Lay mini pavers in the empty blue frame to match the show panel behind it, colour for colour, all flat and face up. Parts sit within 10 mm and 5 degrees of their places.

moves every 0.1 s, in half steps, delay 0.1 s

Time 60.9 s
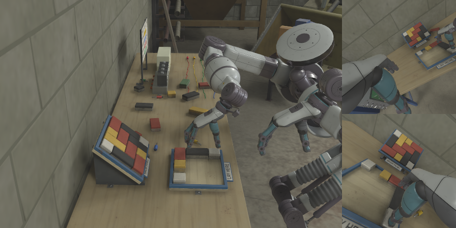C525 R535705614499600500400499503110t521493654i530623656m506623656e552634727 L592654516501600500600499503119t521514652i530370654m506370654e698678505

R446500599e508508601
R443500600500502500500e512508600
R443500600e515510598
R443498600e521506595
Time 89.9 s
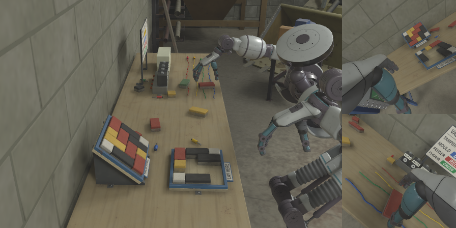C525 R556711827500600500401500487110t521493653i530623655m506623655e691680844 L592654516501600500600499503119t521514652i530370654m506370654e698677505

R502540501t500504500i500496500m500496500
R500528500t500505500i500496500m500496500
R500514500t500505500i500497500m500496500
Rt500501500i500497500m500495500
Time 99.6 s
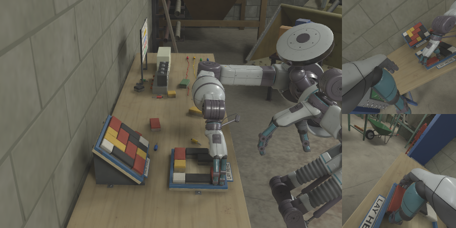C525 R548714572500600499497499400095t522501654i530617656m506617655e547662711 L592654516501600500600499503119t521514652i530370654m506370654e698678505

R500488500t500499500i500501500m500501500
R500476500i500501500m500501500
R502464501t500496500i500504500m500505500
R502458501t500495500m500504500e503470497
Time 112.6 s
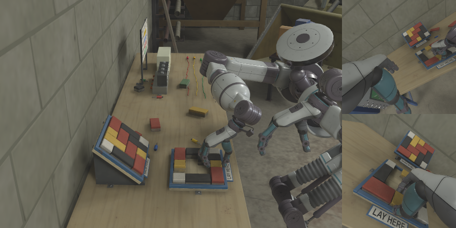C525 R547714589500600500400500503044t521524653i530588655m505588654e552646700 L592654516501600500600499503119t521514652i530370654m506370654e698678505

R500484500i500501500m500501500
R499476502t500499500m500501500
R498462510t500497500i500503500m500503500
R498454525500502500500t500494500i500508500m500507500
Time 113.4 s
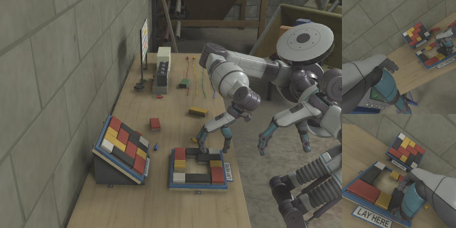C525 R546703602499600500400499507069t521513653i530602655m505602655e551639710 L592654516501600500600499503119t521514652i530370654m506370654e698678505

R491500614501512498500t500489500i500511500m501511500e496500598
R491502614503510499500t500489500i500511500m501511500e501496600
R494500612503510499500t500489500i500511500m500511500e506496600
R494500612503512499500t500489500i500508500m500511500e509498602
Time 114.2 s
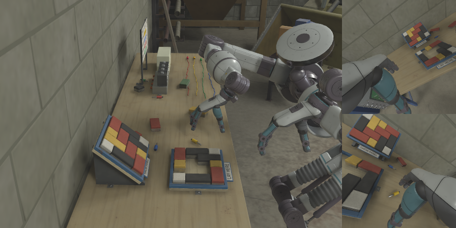C525 R543704652500600500403500524114t521490653i530625655m506625655e554640759 L592654516501600500600499503119t521514652i530370654m506370654e698678505

R492498612503512499500e535504603
R492500612501512498500e541508604
R492500612501510498500e547510604
R491498614502510501500e553512607
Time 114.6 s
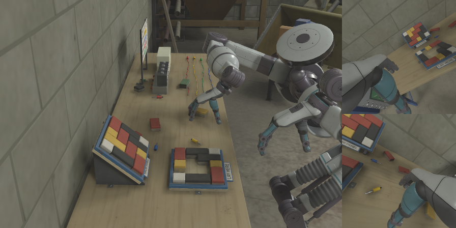C525 R541703675500600499405500531114t521490653i530625655m506625655e563642781 L592654516501600500600499503119t521514652i530370654m506370654e698678505

R494500612502512501500e557512598
R494500612501512498500e565512599
R492500612501512498500e569518599
R492502612502510501500e572522591
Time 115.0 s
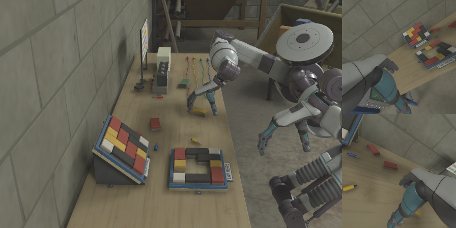C525 R540703695500600499408500538114t521490653i530625655m506625655e572644797 L592654516501600500600499503119t521514652i530370654m506370654e698678505

R493506610502510501500e576524588
R493508605500510500500e578524578
R494512591501510498500e568522565
R495518574503508499500
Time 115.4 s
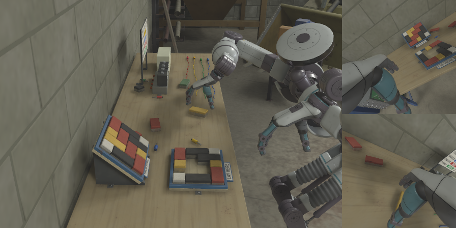C525 R539705718500600499411500545114t521490653i530625655m506625655e588649816 L592654516501600500600499503119t521514652i530370654m506370654e698677505

R495518554502506501500
R497518538
R499508519
hold
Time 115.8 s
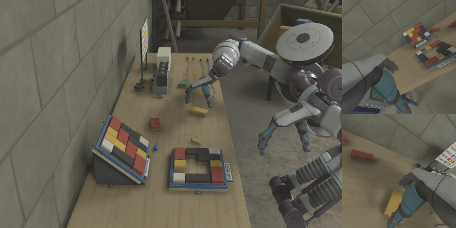C525 R538708728500600500412500548114t521490653i530625655m506625655e598653824 L592654516501600500600499503119t521514652i530370654m506370654e699677505

hold
hold
R498518499500502500500t501501500i500499500m500499500
R497538501t500504500i500496500m500495500
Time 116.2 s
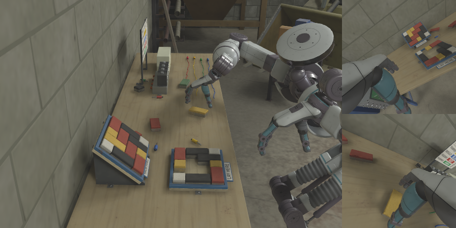C525 R538708728500600500412500548114t521491653i530625655m506625655e598654825 L592654516501600500600499503119t521514652i530370654m506370654e698677505

R498546499t500504500
R498542499t500505500i500497500m500495500e496510498
R500528500t500504500i500497500m500495500e498504499
R500514500t500505500i500496500m500495500
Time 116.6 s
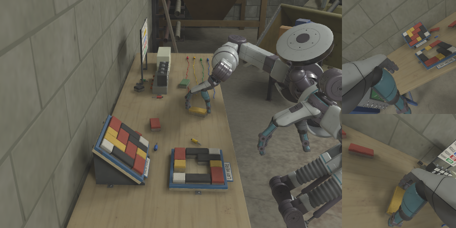C525 R537717728500600500413500548103t521496653i530620655m506619655e597657824 L592654516501600500600499503119t521514652i530370654m506370654e698678505

Rt500504500m500495500
Rt500504500i500497500m500495500
Rt500499500i500497500m499500500
Rm500501500
Rt500505501i500499500m500499500
Rt500514501i500495501m500495500
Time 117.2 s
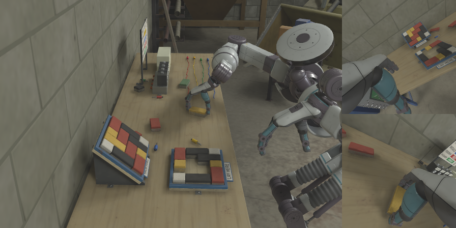C525 R537718728500600500412500548097t521498653i530615655m506616655e597657824 L592654516501600500600499503119t521514652i530370654m506370654e698677505

Rt501522501i500489501m500492500
Rt501523500i500487501m500492500
R500498500i500487501
R500488500t500521500
R500472500m500491499
R499448497
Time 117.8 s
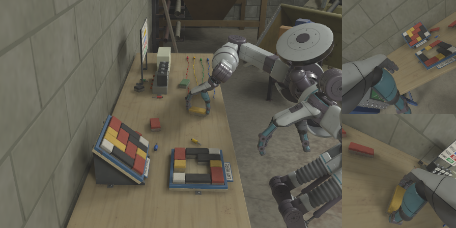C525 R537717728500600500412500548093t522502654i530615655m506616655e597657824 L592654516501600500600499503119t521514652i530370654m506370654e698677505

R500432489
R496426459500498500500e469460470
R490438426500494500500e442454443
R484462400502490501500e421458424
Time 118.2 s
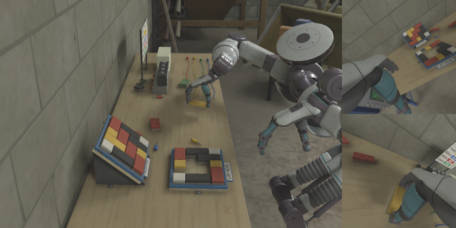C525 R537704723500600499412500548093t521502654i530615655m506615654e595652822 L592654516501600500600499503119t521514652i530370654m506370654e698677505

R482484388502490501500e415470414
R483496385500490500500e417476409
R485496385500490500500e422482407
R485496385500488500500e429484405
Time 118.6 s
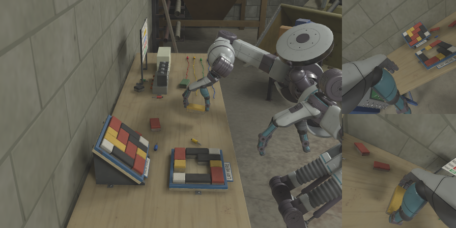C525 R533702701500600501409500541093t521502654i530615655m506615654e578645805 L592654516501600500600499503119t521514652i530370654m506370654e698678505

R485498385498488499500e436486399
R483496385498490499500e442484400
R485496385499490502500e447488400
R485496385499490502500e452492397
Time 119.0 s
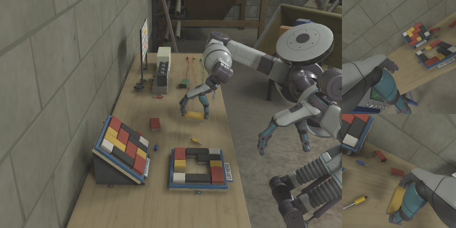C525 R530702677501600501406500534093t521502654i530615655m506615654e564642784 L592654516501600500600499503119t521514652i530370654m506370654e698678505

R485496385499488502500e458494398
R485496387500488500500e464496400
R485496387499490502500e470492401
R485494385497490501500e475496400
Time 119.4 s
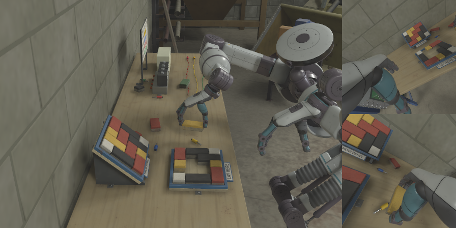C525 R526702653501600501404500527093t521502654i530615655m506615654e555641763 L592654516501600500600499503119t521514652i530370654m506370654e698677505

R485496385497490501500e479498400
R485496387499490502500e484500400
R485496387499490502500e487504401
R485494387499488502500e492502399
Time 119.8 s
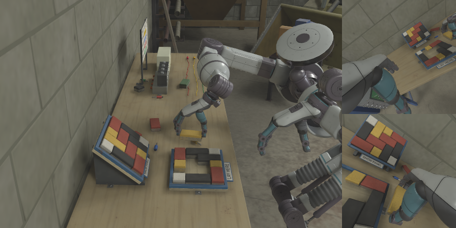C525 R523702629501600501402500520093t521502654i530615655m506615654e551641741 L592654516501600500600499503119t521514652i530370654m506370654e698677505

R483494386497488501500e497502403
R483494386497490501500e501504399
R485496387499490502500e505508400
R484496389498490504500e510506400
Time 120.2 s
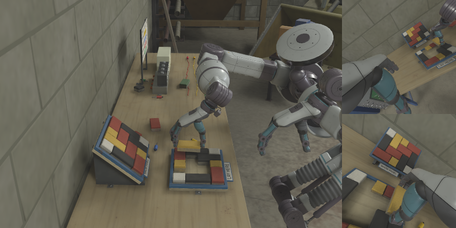C525 R520702606501600501401501512093t521502654i530615655m506615654e550642720 L592654516501600500600499503119t521514652i530370654m506370654e698678505

R484500393498490504500e513510408
R487502408497490501500e513514418
R489506422497492501500e513514434
R489504443e512506451
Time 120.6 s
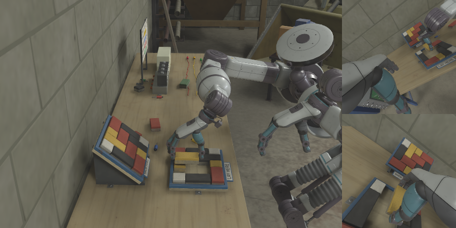C525 R517703584501600501400501505093t521502654i530615655m506615654e552645700 L592654516501600500600499503119t521514652i530370654m506370654e698678505

R492506462498496504500
R496500483
hold
R499494502
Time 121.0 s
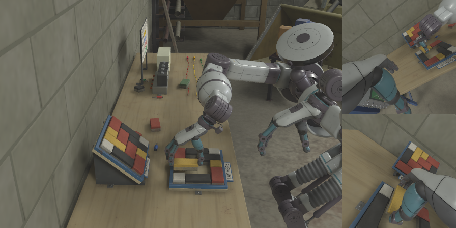C525 R516705577500600501400500503093t521502654i530615655m506615654e554646691 L592654516501600500600499503119t521514652i530370654m506370654e699677505

hold
R499496502
R499502502
R498508504
R501512503500502500500
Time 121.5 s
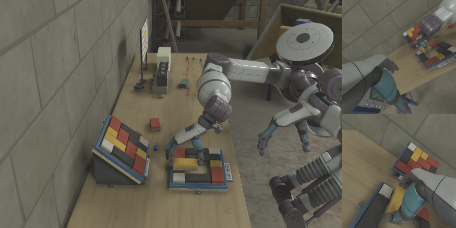C525 R516705577500600500400500503093t521502654i530615655m506615654e554646692 L592654516501600500600499503119t521514652i530370654m506370654e699677505

R501514503
R502520501e494528498
R500524500e491548501
R500526500e493540501
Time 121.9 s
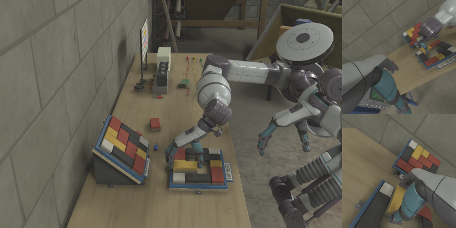C525 R516709578500600500400500504093t521502654i530615655m506615654e553650692 L592654516501600500600499503119t521514652i530370654m506370654e699677505

R500520500e497522503
R502510501e499508497
hold
hold
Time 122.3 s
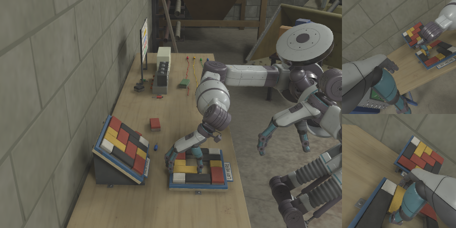C525 R516714578500600500400500504093t521502654i530615655m506615654e552656692 L592654516501600500600499503119t521514652i530370654m506370654e698677505

R500496500
R500500500t500516501i499490501m501494500
Rt500505500i500497500m500498500
R502496501t500499500i500501500m500501500
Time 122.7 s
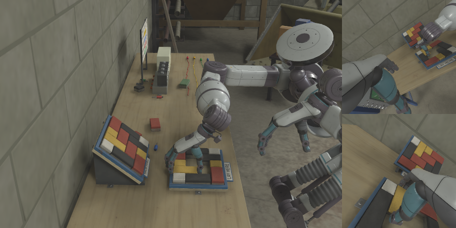C525 R516715578500600500400500504093t521502654i530615655m506615654e552656692 L592654516501600500600499503119t521514652i530370654m506370654e698677505

hold
R500492500i500501500m500501500
R500486500t500500501i500501500m500501500
R500478500t500498500i500503500m500503500
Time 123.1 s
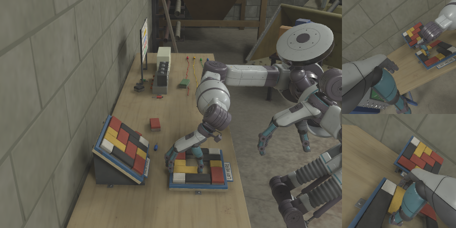C525 R516713578500600500400500504097t521500653i530616655m506617654e552656692 L592654516501600500600499503119t521514652i530370654m506370654e698677505

R500466500t500495500i500505500m500506500e504478502
R500458500m500505500e505472504
R500468500t500496500
hold
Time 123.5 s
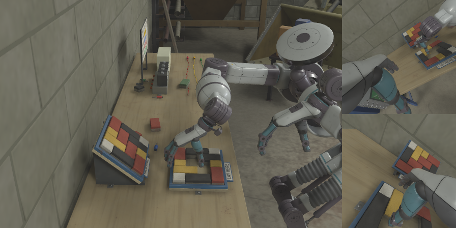C525 R516706578500600500400500504107t521495654i530622655m506622654e553652692 L592654516501600500600499503119t521514652i530370654m506370654e699677505

R500500500
hold
Ri500501500
Rt500499500i499502500m500492499
Rt500497499i496504499m500467491
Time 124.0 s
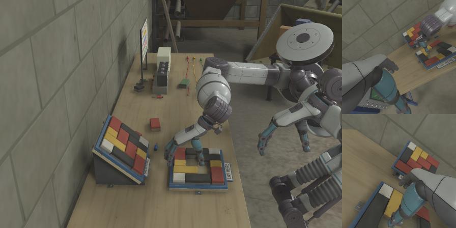C525 R516706578500600500400500504108t521494654i530622655m506622654e553651692 L592654516501600500600499503119t521514652i530370654m506370654e699677505

Rt500495499i493505499m501441466
Rt500494498i493505498m503445446
Ri497504499m499468455
Rm501489473
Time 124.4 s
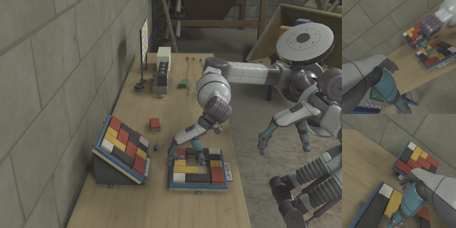C525 R516706578500600500400500504086t521489653i526625655m507565622e553651692 L592654516501600500600499503119t521514652i530370654m506370654e699677505

Ri498501500m501498490
Rm501500495
hold
Rm500500499
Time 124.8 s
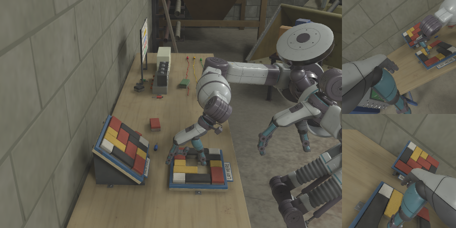C525 R516706578500600500400500504085t521487652i522629653m508555594e553651692 L592654516501600500600499503119t521514652i530370654m506370654e699677505

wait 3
R495500513500502500500t500508502i500491502
R488500528500506500500t500511502i500488502
R481498546500510500500t500514501i500486501
R474496561500514500500t500512500i500489500
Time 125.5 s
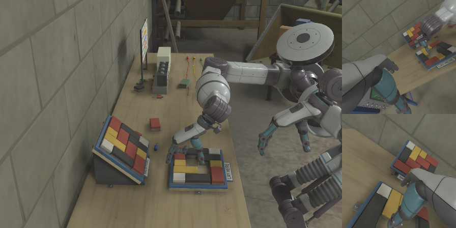C525 R515706580500600500400499506075t521493653i521622654m508555593e552651694 L592654516501600500600499503119t521514652i530370654m506370654e699677505

R465496579500518500500t500511500i500490500e488492556
R460496594500522500500t500506500e487490566
R457496603501524498500t500507500i500494500e488496575
R455496607501524498500i500496500e490498576
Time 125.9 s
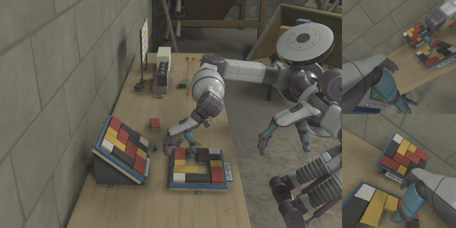C525 R508705596499600500402499518054t521507653i522608654m508555593e550650705 L592654516501600500600499503119t521514652i530370654m506370654e698678505

R453496606500524500500t500505500i500494500m500500499e492496570
R452496604500526500500t501500500i500499500e495500569
R447496601503526499500t500501500e498498562
R439494598503524499500e499498554
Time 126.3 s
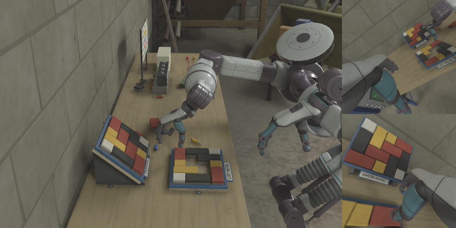C525 R499704618499600499406500535047t521512653i522603654m508555593e548650721 L592654516501600500600499503119t521514652i530370654m506370654e699677505

R431496592502524501500e499500543
R423498585500526500500e501502535
R414498575500526500500e499506517
R406498563500524500500e499504497
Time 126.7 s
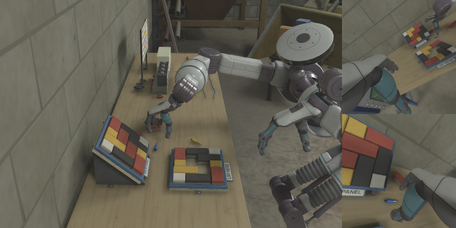C525 R485704637500600500414500551047t521512653i522604654m508555592e548650731 L592654516501600500600499503119t521514652i530370654m506370654e698678505

R402504552502524501500e498510480
R401506545501524503500e498508464
R414518535501520503500m500500501
R427512530501516503500
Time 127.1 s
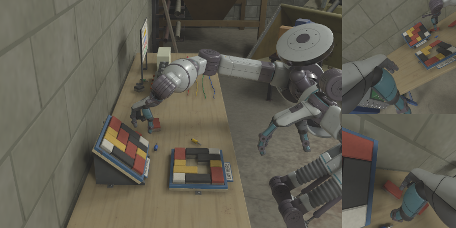C525 R465705649501600500425501566047t521512653i522604654m508555592e547653728 L592654516501600500600499503119t521514652i530370654m506370654e698678505

R449522522501512503500
R464518513501508503500
R483512504
R494504500
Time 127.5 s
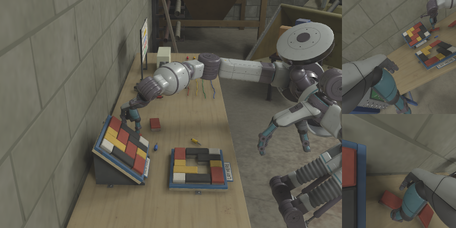C525 R453708654501600500431501573047t521512653i522604654m508555593e547656722 L592654516501600500600499503119t521514652i530370654m506370654e699677505

hold
hold
R502524501t500500499i500498497
R502548501t501504494i501495491
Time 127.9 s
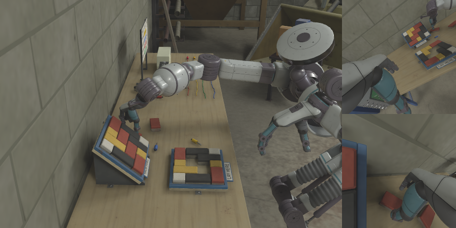C525 R453708654500600500431500573047t521512653i522604654m508555593e547656721 L592654516501600500600499503119t521514652i530370654m506370654e699677505

R502560501t502508486i502492486e496524505
R501548498t503511481i503492484
R501530498t502508486i502491490
R501512498t500508493i501491495
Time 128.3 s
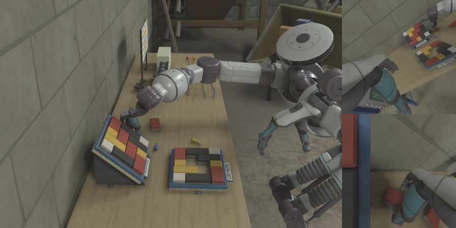C525 R453719654500600500431500573033t524521640i524594640m508555593e546661722 L592654516501600500600499503119t521514652i530370654m506370654e698678505

R500504500t500507498i501491499
Rt500508500i501498500
Rt500500501i501497498m500500499
Rt500505500i501492497m500499496
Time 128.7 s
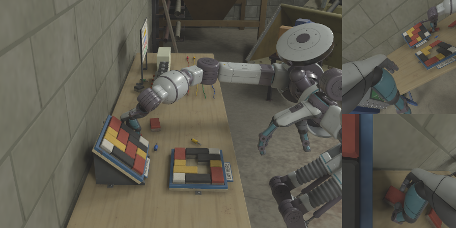C525 R453720654500600500431500573024t524527634i525589636m508555593e546662722 L592654516501600500600499503119t521514652i530370654m506370654e698678505

Rt501509498i502487495
Rm500500496
Rt501513495i502485495m500500496
Rm500500496
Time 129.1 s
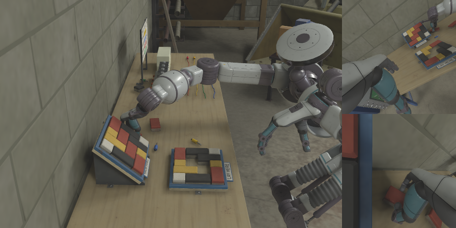C525 R453720654500600500431500573024t524526635i525588635m508554589e546662722 L592654516501600500600499503119t521514652i530370654m506370654e698678505

Rm500500496
Rm500500496
hold
Rm500500496
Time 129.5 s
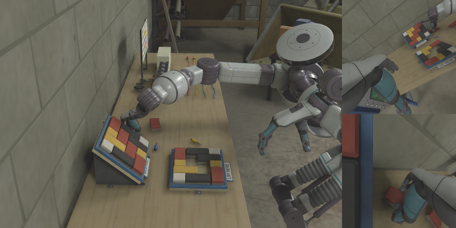C525 R453720654500600500431500573025t524526635i525587635m508554584e546662722 L592654516501600500600499503119t521514652i530370654m506370654e698678505

R500500500
R500488500
R500474500m500501498
R500450500
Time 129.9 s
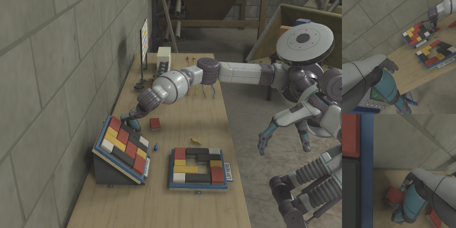C525 R453720654500600500431500573025t525526635i525587636m508554580e546661722 L592654516501600500600499503119t521514652i530370654m506370654e698678505

R509432499500498500500
R535424495500492500500e506454526
R563434490500486500500e506458548
R587454484500480500500e506470563
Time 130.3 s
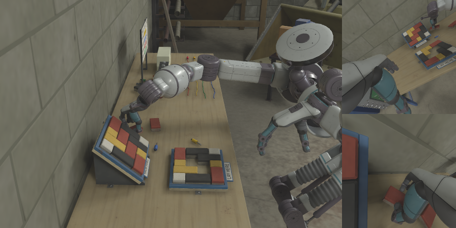C525 R455709653500600500430500571025t525526635i525587636m508555579e547656724 L592654516501600500600499503119t521514652i530370654m506370654e698677505

R603480482500476500500e505480565
R609492478501474498500e507486561
R610496475499474497500e505490545
R606500464500476496500e504496528
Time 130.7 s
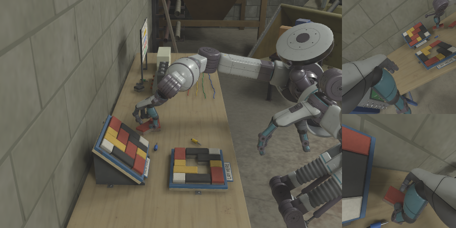C525 R475703650498600500419499559025t525526635i525587636m508555579e548651737 L592654516501600500600499503119t521514652i530370654m506370654e698677505

R600494453499476497500e504490512
R595496440501474498500e500494494
R587498428501474498500e498494473
R574496416501474498500e497494455
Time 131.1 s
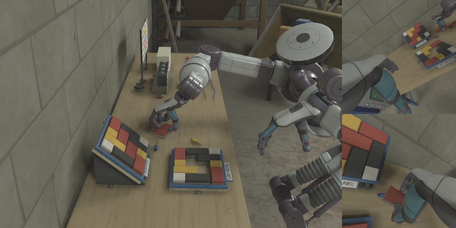C525 R495704641499600500410499544025t525526635i525587636m508555579e548650741 L592654516501600500600499503119t521514652i530370654m506370654e698677505

R564496410499474497500e496498446
R557496405499474497500e498496438
R554498403499474497500e499496435
R549496404500476500500e501498435
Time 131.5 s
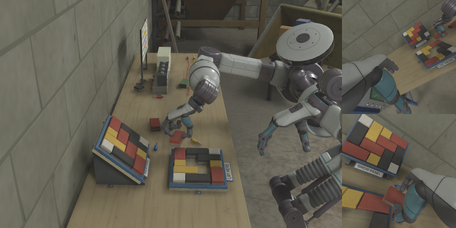C525 R509704623500600500403500526025t525526635i525587636m508555579e548649730 L592654516501600500600499503119t521514652i530370654m506370654e698677505

R548500407500478500500e502504434
R540502419500480500500e503504441
R533506436498482499500e503506458
R524506454497486501500e503502467
